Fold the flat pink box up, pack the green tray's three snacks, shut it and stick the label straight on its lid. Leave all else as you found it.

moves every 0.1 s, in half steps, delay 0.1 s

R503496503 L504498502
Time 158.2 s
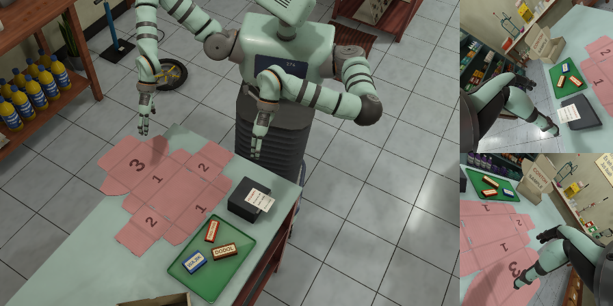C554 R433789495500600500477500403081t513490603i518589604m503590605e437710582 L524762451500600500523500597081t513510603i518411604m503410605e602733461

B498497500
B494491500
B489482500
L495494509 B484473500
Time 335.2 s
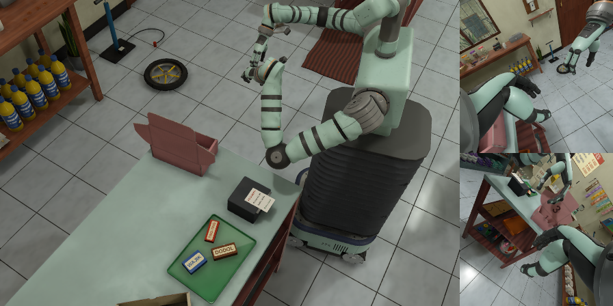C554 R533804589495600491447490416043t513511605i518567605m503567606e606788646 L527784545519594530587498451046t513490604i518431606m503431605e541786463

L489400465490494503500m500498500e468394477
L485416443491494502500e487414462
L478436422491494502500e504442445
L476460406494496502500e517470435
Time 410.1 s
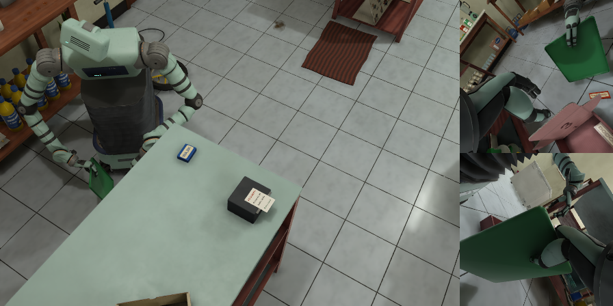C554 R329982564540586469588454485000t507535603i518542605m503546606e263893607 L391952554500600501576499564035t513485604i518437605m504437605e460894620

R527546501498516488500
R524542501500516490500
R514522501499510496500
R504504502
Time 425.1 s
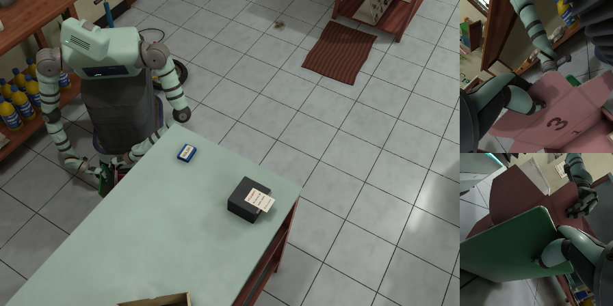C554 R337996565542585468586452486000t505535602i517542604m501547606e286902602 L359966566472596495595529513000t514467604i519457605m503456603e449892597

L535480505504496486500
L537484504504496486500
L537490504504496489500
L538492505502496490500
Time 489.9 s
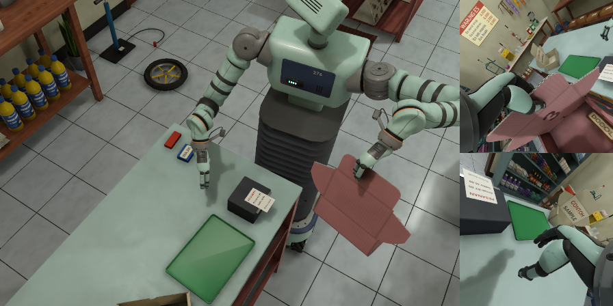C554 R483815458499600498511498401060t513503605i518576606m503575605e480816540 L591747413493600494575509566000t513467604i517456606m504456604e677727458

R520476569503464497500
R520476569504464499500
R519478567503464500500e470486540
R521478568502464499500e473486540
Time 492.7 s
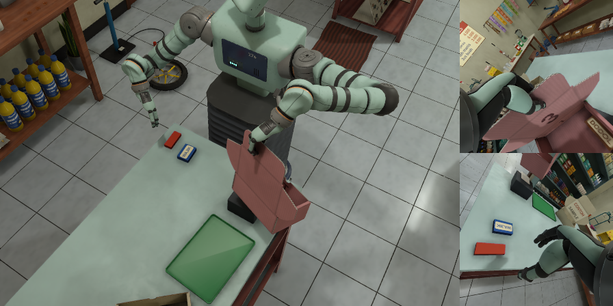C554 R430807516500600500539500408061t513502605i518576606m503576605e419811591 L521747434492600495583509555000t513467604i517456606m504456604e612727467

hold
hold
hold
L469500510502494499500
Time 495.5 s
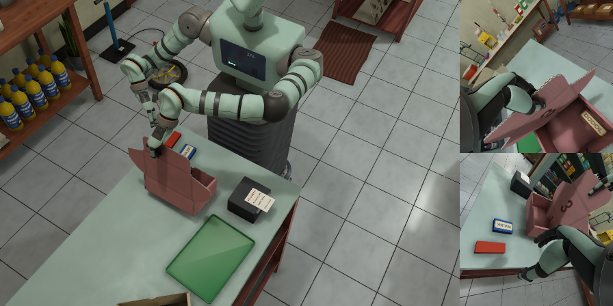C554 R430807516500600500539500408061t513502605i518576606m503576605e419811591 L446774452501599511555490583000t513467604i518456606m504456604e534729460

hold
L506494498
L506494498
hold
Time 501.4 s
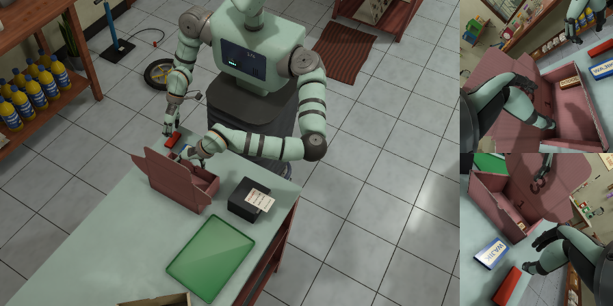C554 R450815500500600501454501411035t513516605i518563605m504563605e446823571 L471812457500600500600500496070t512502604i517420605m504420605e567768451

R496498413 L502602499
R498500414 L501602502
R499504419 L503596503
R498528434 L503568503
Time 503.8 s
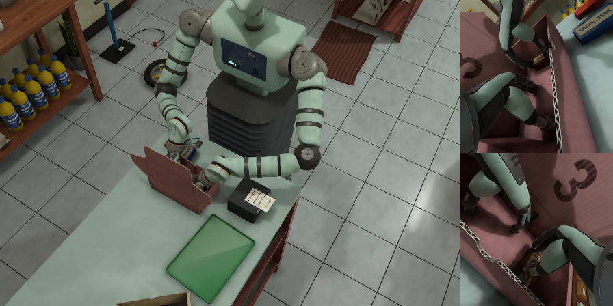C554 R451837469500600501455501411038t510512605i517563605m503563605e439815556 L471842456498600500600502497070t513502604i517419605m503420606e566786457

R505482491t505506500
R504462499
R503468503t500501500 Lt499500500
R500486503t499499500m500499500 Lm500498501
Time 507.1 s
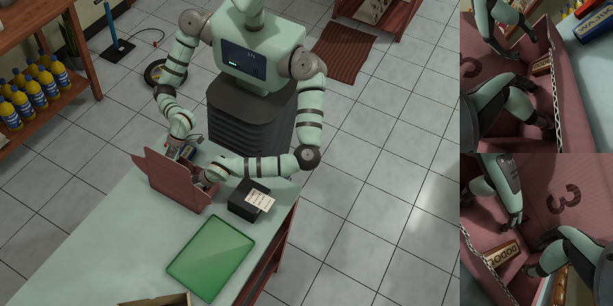C554 R448822471485599506461500408044t513511604i518568605m503568605e439812551 L471842456499600500600501496070t513502604i517419605m503419605e566786457

R494454572494506487500t500487500i500513500m500513500e495516535
R497478592497504493500t500483500i500516500m500517500e503532554
R498496602498502494500t500482497i500517497m500518498e516540567 Lt501500501m500498501
R500502605501504494500t500484495i500515495m500516496e524540574
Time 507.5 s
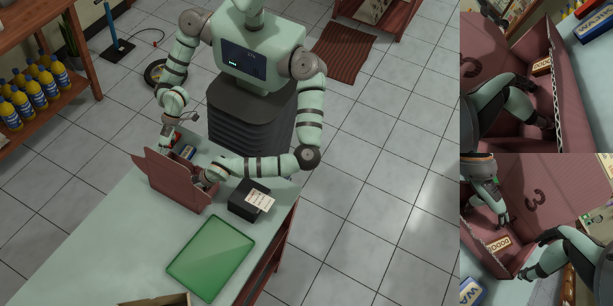C554 R447814487494600501459499409076t512495605i518584605m503583605e440819563 L471842456499600500600501496070t512502604i517419605m503419605e566786457

R499504604501504494500t500490495e528536575
R498504597i500506496e525530575
R501504581500502497500e552530558 Lt500499500i500502500m500501500
R501504548t500499500e589530524 Lt500493501i500506501m500503500
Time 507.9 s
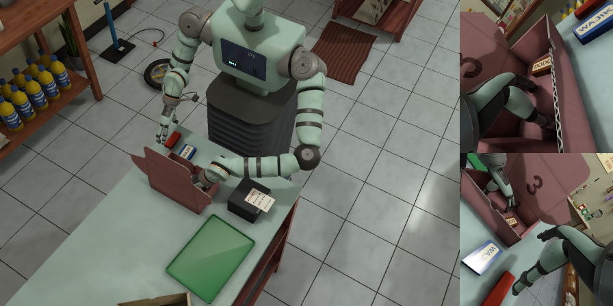C554 R447814508498600500457499410081t512482599i517592603m503596602e447826579 L471842456499600500600501496070t513502605i517420605m504419605e566786457

R499504518e567518500 Lt500487501i500509501m500505500
Rt500500499e526504494
Lt500490501i500504500m500504500
R500498500502500499500 Lt500493500i500501500m500501500
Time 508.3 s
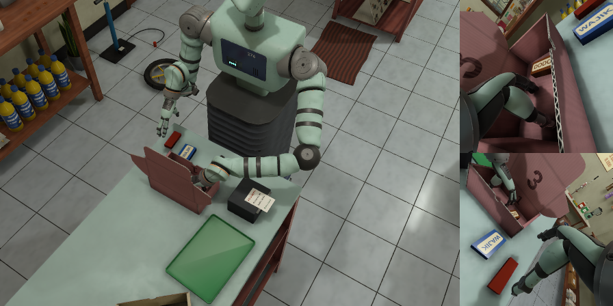C554 R447815512498600500456500410081t513483600i517593603m503596601e456828579 L471842456500600500600500496061t513498606i517426606m503423605e566786457

Ri500503498 Lt500497500i500498500m500499500
Ri500503497 Lt500499499i500497500m500498500
R501498502 Lt500501499i500496499
R501494502e472490510 L501500502t500503499i500495499m500497500
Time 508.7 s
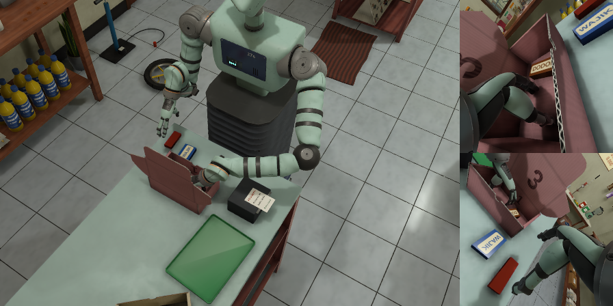C554 R447815512499600501456500410081t513483599i517593603m503596601e457828578 L471842456500600500600500496060t513496605i517426606m503422605e566786457

R501480502498500501500e435468519 L501484502e499482506
R500462503e444450517 L498466501498500501500t500503500e499468511
R501454504e475446510 L500452503t500504500i500497500e499460514
R503454503e489448509 L504452505m500499500e497460515
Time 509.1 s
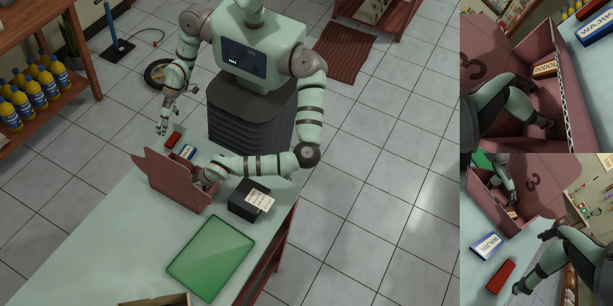C554 R446809512498600500456499410081t513483599i517593603m503596601e448820581 L470837456499600500600501496066t512499605i517421605m503420605e566779458

R503462503e489452512 L503464503e494466515
R501476502i501503498e490464510 L501478502e494478512
R500492500502500499500i501503498e494484505 L500492500502500499500e496496508
Ri500503498 L500500500
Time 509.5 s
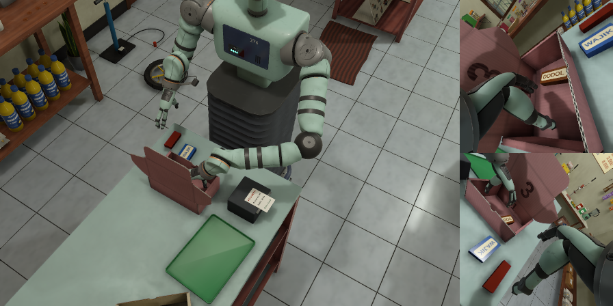C554 R447803512499600501456500410081t513483599i518593603m503596601e447812583 L471831456500600500600500496071t512502605i518419605m503419605e566774461

hold
Ri500503497
hold
L499494506497502500500t500497500i500504500m500504500
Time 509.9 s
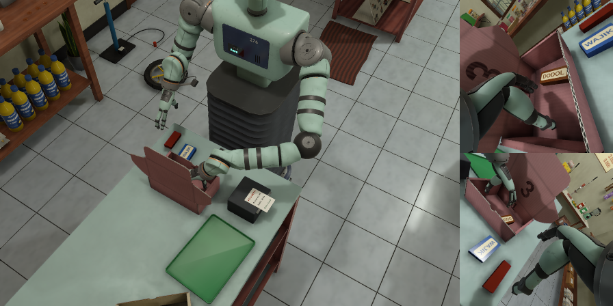C554 R447803512499600501456500410081t513483599i517592603m503596601e447812583 L471831456500600500600500496071t512502605i518419605m503419605e566775461

L489494512494514499500t500496500i500505500m500505500
L481496518492526499500t500496500i500505500m500505500
L476496522492530499500t500498500i500501500m500501500
R500506503 L478496523490532498500t500496500i500503500m500502500
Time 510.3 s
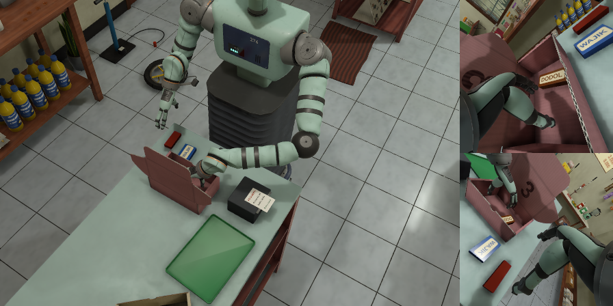C554 R447803512499600501456500410081t513483599i517593603m503596601e447812583 L468831459500600496599499483062t513498605i517424605m503424605e561774461

R500538510 L479496522490532498500t500498500i500502500m500501500
R501570517499500498500 L479494522490530498500t500497500i500503500m500502500
R502582519 L478494523490532498500t500500499i501500500m500501500
R501584520 L478494523492532499500t500501500
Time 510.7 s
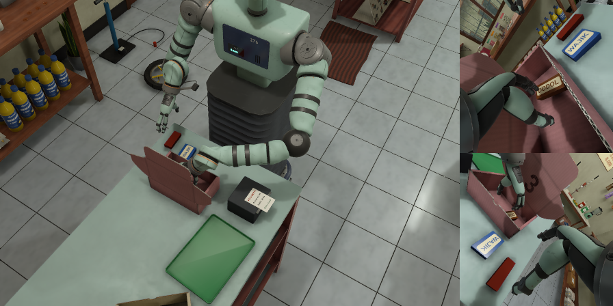C554 R447814514499600501456500410081t513483599i517593603m503596601e442811597 L463831463500599488591495460057t513496605i517426605m503425605e553773462

R502584519499500498500i500503498 L479496522492530499500t500501500i500499500
R503580516i500503498 L480496519490530498500
R502568509i500503498e491488536 L480496519490530498500
R503556503e492492522 L482502519492528499500
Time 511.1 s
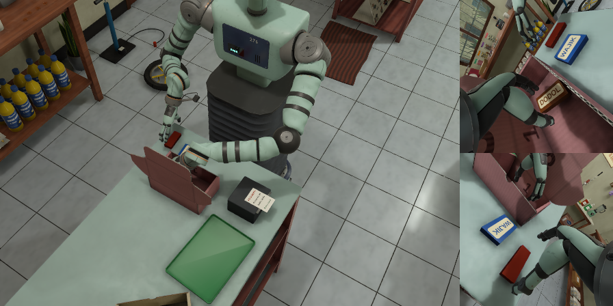C554 R447833518500600501456501410081t513483599i517593603m503596601e440809609 L457831467498598482579490440059t513497604i518425605m503426605e546773465

R501540502e497496513 L492522512494516499500
R501528502t500503502i500494502m500497502e498500507 L498540504
R503514500t500504503i500492503m500496503 L501538502
Rt500504503m500495503 L503528500t500497500i500504500m500503500
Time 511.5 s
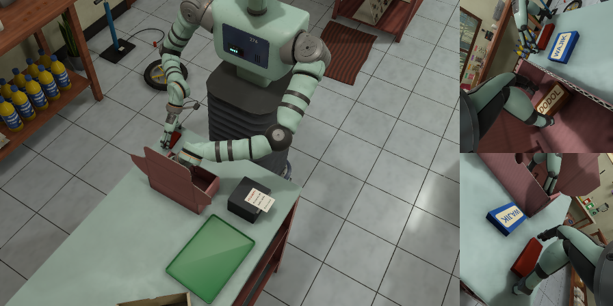C554 R447842518500600500456500410081t512485601i517586605m503594603e440808611 L455838469497598479572487432059t513497604i518425605m503426605e542776468

R503498500t500505502i501496500m500495502 L503514500t500495500i500505500m500505500
Rt500506502i501498499m500494501 L503504500t500495500i500505500m500505500
Rt500506502m500495501 Lt500495500i500505500m500505500
Rt500499500i500505499m500495501 Lt500496500i500505500m500505500
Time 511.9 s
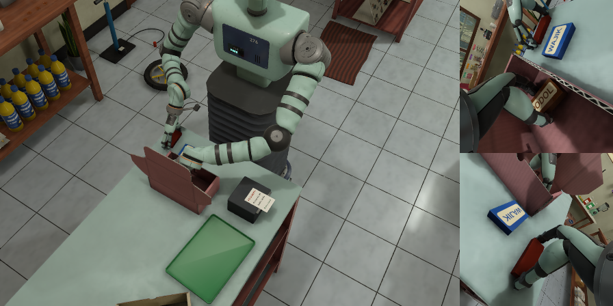C554 R447842518500600500456500410081t512489603i518582606m503588605e440808611 L455840469497598479573488432049t513492605i518430605m504430605e542777469

Rm500495500 L503498500t500496500i500505500m500505500
Rm500495500 Lt500496500i500505500m500505500
Rm500496500 Lt500496500i500505500m500505500
Rm500495500 Lt500496500i500505500m500505500
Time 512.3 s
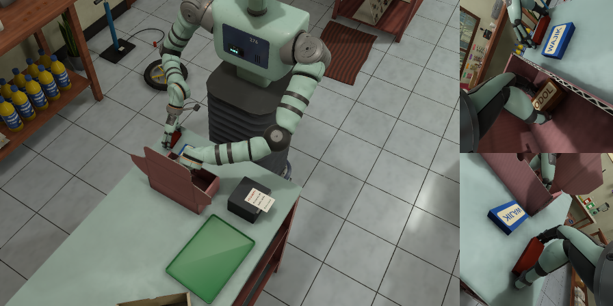C554 R447842518500600500456500410081t512488603i518587605m503582605e440808611 L455840469497598479573488432039t513488605i518436605m504436605e542777469

Rm500495500 Lt500501500i500505500m500505500
Rm500499500 Lt500496500i500502500m500501500
Rt500507502i500495501 Lt500490499i500503499m500501499
Rt500512503i500492502m500499500 Lt501485498i500505499m500501499
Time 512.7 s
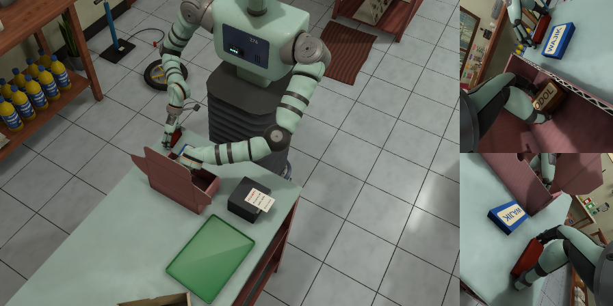C554 R447842518500600500456500410081t512487602i518587605m503580605e440808611 L455840469497598479573488432037t513488605i518439606m504439606e542777469

Rt500515504i500490502m500496500 Lm500503499
Rt500511503m500494500 Lt501487498i500509499m500506499
R503496500t500512503i500492501m500490500 Li500510498
hold
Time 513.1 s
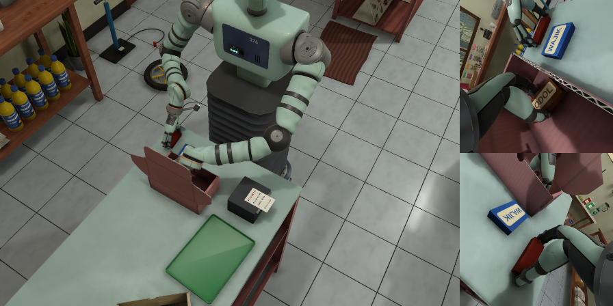C554 R447842518500600500456500410076t513492604i518581606m503581605e440808611 L455840469497598479573488432034t513485605i518439606m504438605e542777469

hold
Rt500513503m500493500 L504496499
L515488490500496500500
L526482479500492500500
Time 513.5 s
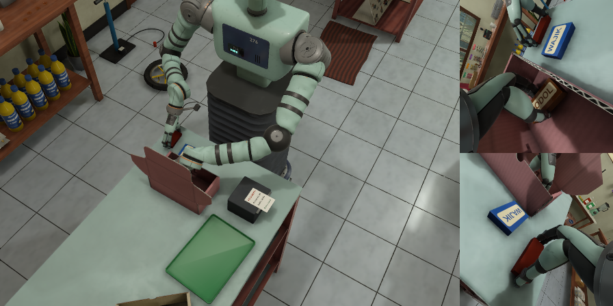C554 R447842518500600500456501410076t513492604i518580606m503580606e440808611 L456840468497598479573488433034t513485605i518439605m504439605e544777468

L536486471500490500500
L540494467500488500500
L541496464500486500500
L541496464500486500500
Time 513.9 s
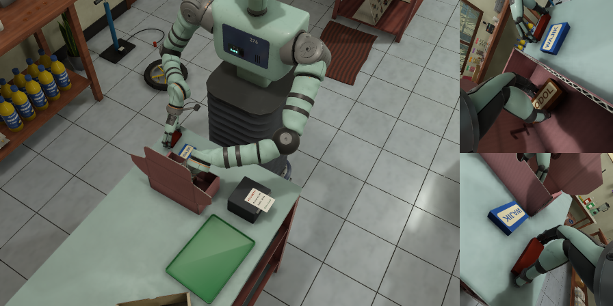C554 R447842518500600500456501410076t513492604i518580606m503580606e440808611 L464838462499598478578487439034t513485605i518439605m504439605e552776464

L541496464500486500500
L538498467500486500500
L523502481
L509508495t501490499i499506499m500504499
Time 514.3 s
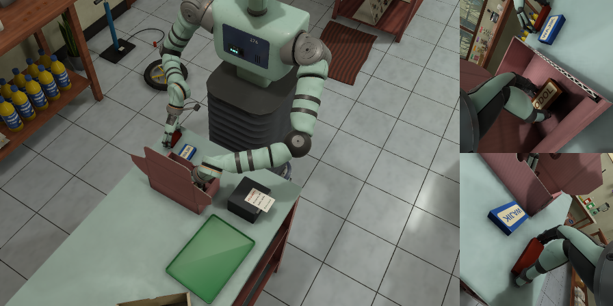C554 R447842518500600500456500410076t513492604i518580606m503580606e440808611 L472838454501598478584488448034t513485605i518439605m504439605e559776462

R501498502 L501506502t500497500i500502500m500501500
L501502502t500501500i500499500m500499500
L501500502t500501500i500499500m500498500
L501492502t500501500i500498500m500498500
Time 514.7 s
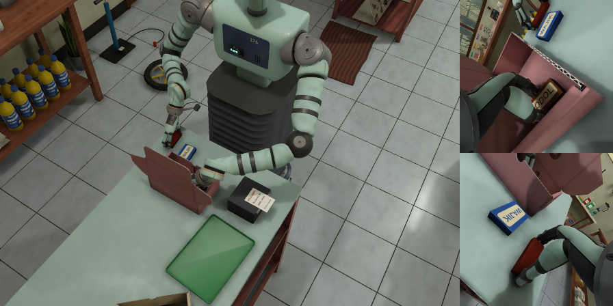C554 R447842518500600500456501410076t513492604i518580606m503580606e440808611 L472840454501598479584488448037t513487605i518438606m503438606e559777463

L500460503t500502500i500498500m500498500
R501492502 L500426503t500505500i500494500m500494500
R502460499t499512503 L502412506t500503500
R500424497 L505410506t500501500e510448477
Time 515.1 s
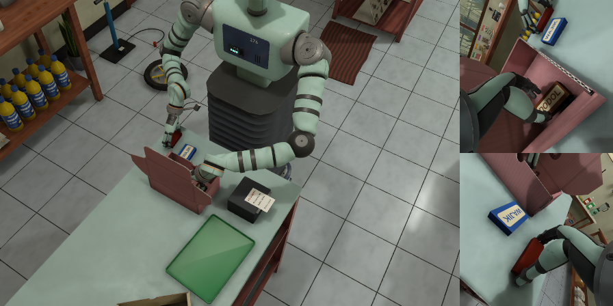C554 R447841518500600500456501410075t513492604i518580606m503580606e440809610 L472830454501598478584487448044t513490605i518434606m503434606e561770459

R498410491 L504412505e509448480
R499412483 L508418504501498502500t500502500i500497500m500497500e512454483
R506422469 L528448500508486504500i500496500
R513436453500502500500 L549478494513476507500
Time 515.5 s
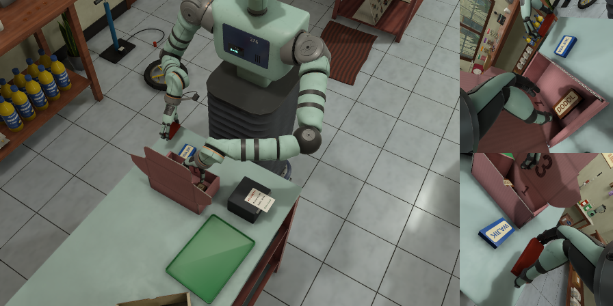C554 R447822515500600500456500410076t512492604i518580606m503580606e441811598 L474812455500598479586489449049t513491605i518430606m503430606e566761455

R524462437498504501500 L561492492516472510500
R535486425498504501500 L562494494518470509500
R537494421500506500500e519496412 L560494495518470509500
R535496420500506500500e512488416 L557494495516472510500t500504500i500497500m500496500
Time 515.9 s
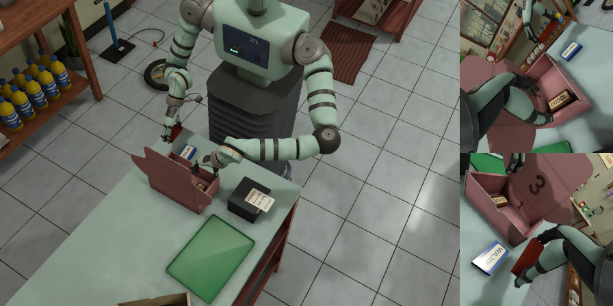C554 R453816497500600500453500412076t512492604i518580606m503580606e447812578 L488810453496600493596502472052t513493605i518428606m503429606e583761456

R535498420498504501500e494476420 L553494493513472510500t500509500i500491500m500491500
R534496421498504501500e480464421 L549494491512470511500t500511500i500490500m500489500
R534496421499504498500e470452419 L541496490507468512500
R534496421499504498500e465440418 L531494488503468513500
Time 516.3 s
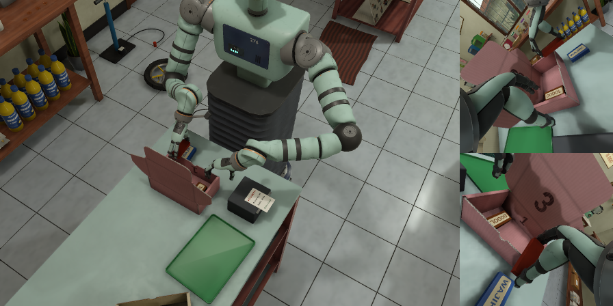C554 R460815481500600501450500413076t512492604i518580606m503580606e444804560 L498810451489599499599511492071t513502605i518419606m503419606e598760460

R532498422497506500500e469432417 L526494487500470516500
R529498428497506500500e485438425 L524494485499470514500
R517496458e498464456 L524494485499470514500
R506496488 L523494487497468515500
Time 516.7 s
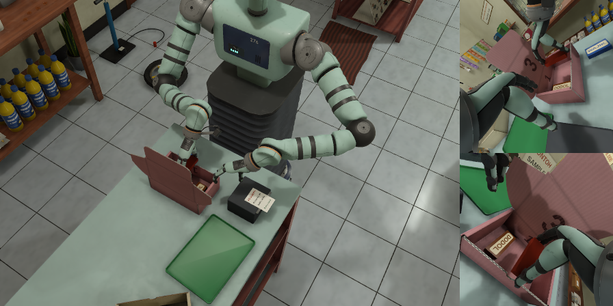C554 R468815465499600500447500415076t512492604i518580606m503580606e441793545 L503809447479598495596521516075t513504605i518417606m503417606e608762465

L521494488497468515500
R497498505 L521494488500470516500
L523496487500470516500
L521496485499468514500
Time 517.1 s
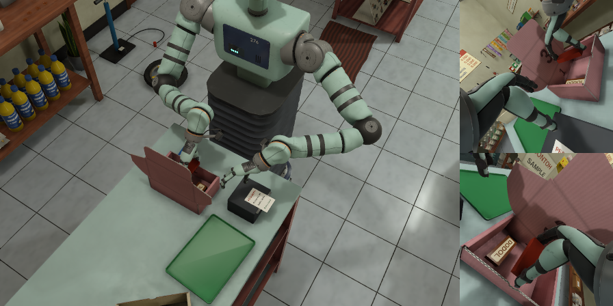C554 R468815464500600500447500415076t512492604i518580606m503580606e441793545 L508808444469594489587533538075t513504605i518417606m503417606e615769472

L523494484497468515500
L523494487497470515500
L513496494498482507500
L503498500498494501500
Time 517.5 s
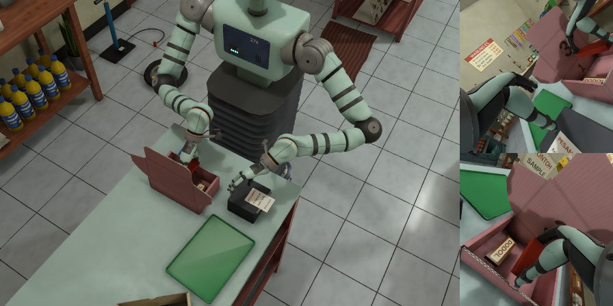C554 R468815464500600500447500415076t512492604i518580606m503580606e441793545 L513807440463591480572542556075t513504605i518417606m503417606e618778480

hold
hold
hold
Rt500511503i499494501m501492500
